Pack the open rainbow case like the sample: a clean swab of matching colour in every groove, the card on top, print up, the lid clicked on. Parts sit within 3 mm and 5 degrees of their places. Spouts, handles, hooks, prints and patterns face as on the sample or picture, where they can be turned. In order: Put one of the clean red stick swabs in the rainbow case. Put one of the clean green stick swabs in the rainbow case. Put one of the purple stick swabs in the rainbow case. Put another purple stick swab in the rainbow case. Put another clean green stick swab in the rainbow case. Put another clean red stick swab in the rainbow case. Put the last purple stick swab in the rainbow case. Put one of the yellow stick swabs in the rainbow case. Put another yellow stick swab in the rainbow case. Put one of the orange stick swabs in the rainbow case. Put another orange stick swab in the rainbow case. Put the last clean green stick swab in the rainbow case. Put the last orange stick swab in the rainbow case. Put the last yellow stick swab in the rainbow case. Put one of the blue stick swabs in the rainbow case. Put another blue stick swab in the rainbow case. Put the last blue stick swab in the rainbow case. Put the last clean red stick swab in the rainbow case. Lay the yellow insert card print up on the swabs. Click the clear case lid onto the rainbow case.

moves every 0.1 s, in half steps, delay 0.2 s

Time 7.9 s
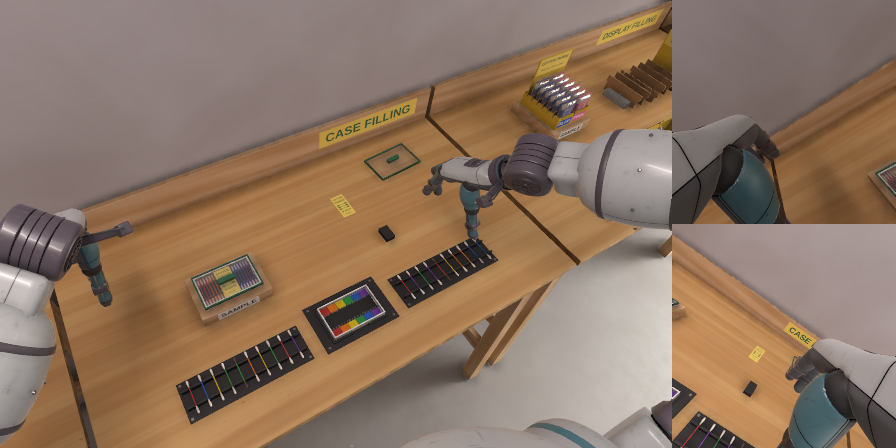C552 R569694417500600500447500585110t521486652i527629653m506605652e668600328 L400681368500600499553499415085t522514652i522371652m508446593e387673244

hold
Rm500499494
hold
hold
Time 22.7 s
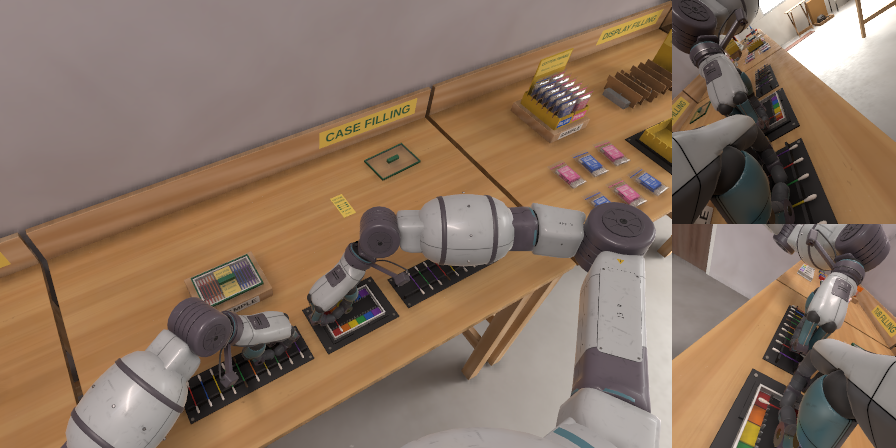C552 R508746379502600497410501456000t524549633i528565635m509556579e640680387 L477749357502600499418501443000t524451633i527432635m509446593e393711252

Rt500499500i500501500 Lt501496498i501504498m500501496
Lt501495498i501505498
Rt500499500i500501500 L500504500m500500496
Rt500497500i499504500m500499503 Lm500500496
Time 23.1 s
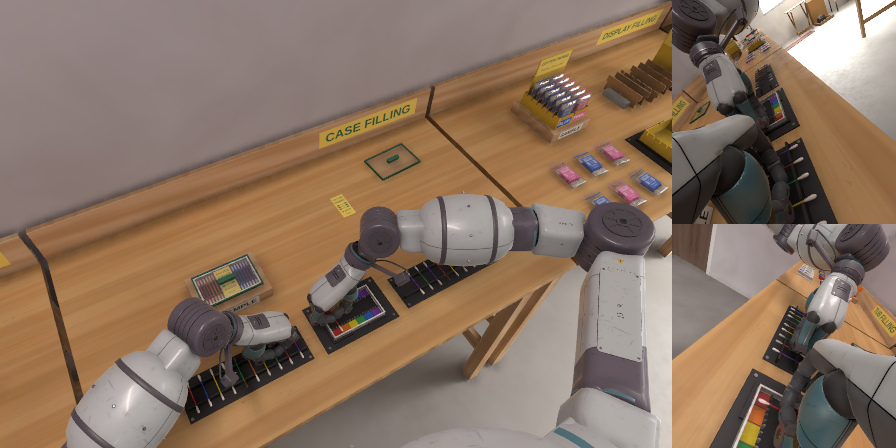C552 R508746379502600497410501456000t524549633i528565635m509556579e640680387 L477749357502600499418501443000t524450633i528434635m509446590e393711252

Rt500494500i499507500m500499507 Lm500500496
Rt500496500m500500507 Lt501495498m500500496
Rm500500503 Lm500500496
Rm500500503 Lm500500496
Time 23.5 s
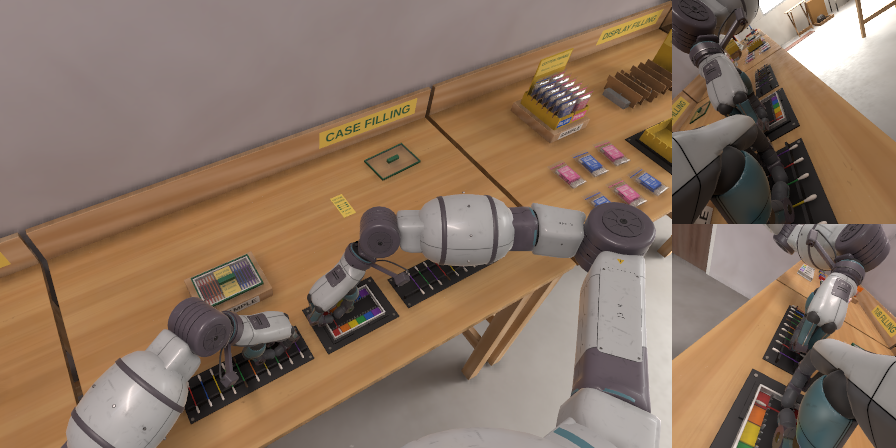C552 R508746379502600497410501456000t524545633i527571635m509555584e640680387 L477749358502600499418501443000t524450633i528434635m509447585e393711252

R500498500
R500490500m500500503 L500492500m500499498
R502480501m500500503 L502482501
R511478505 L510478507t500496498m500498499
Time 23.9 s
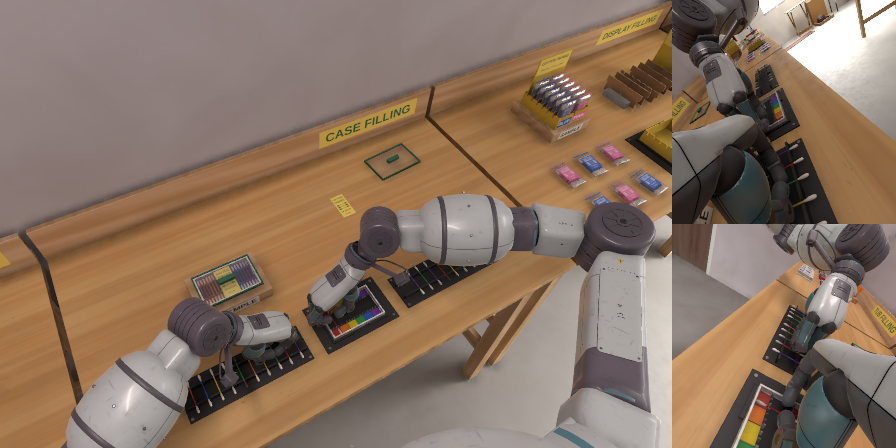C552 R508746379502600497410501456000t524544633i527572635m509555588e640680387 L477749357502600499418501443000t524450633i528434635m509446581e393711252

R525484514m500500503 L523480515t500498499i500503499m500499500
R547490524 L542484527m500500502
R567492534m500500502e560496472 L558488538m500500503
R580494540e566496465 L570494545e530498575
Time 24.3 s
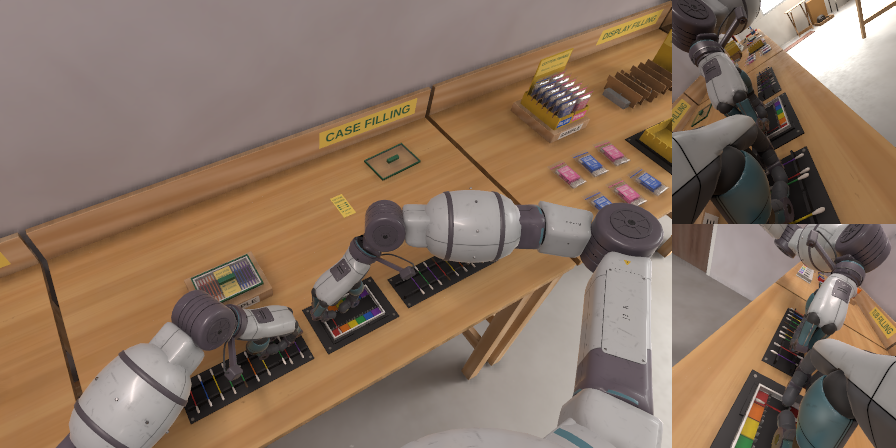C552 R511742381502600497410501456000t524544633i527572635m509555592e642679386 L480745359501600499418500443000t524450633i528434635m509445580e393710255

R585496544502500501500e568498461 L573496548e533496578
R587498546e566502461 L575498549t501497499m500501502e538500578
R587500546500500500500e559502461 L575500549e542504577
R587500544e555502462 L577500550e545502574
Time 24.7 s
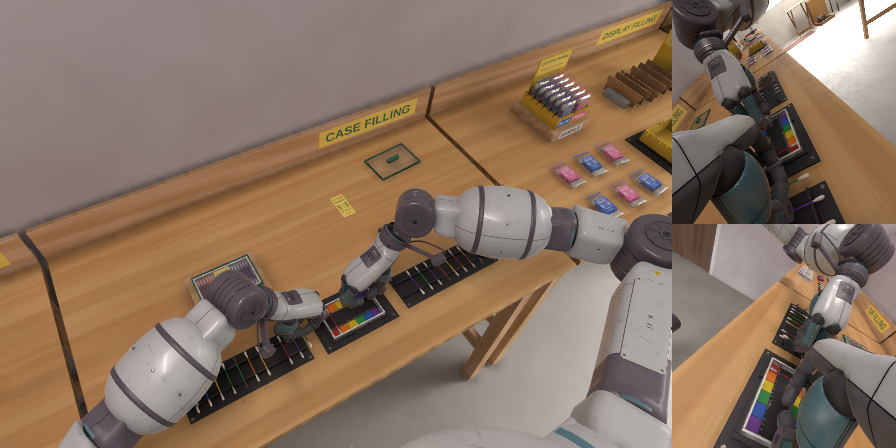C552 R528741389501600498410500456000t524544633i527573635m509555593e655679379 L494743369501600498418500443000t524450633i528434635m509445582e399710270

R587502544e550500463 L575502549
R582504541 L572502546t501496498i501504498m500499499
R573506536 L563506541i501505497m500499497
R554506528 L547506532i501504498
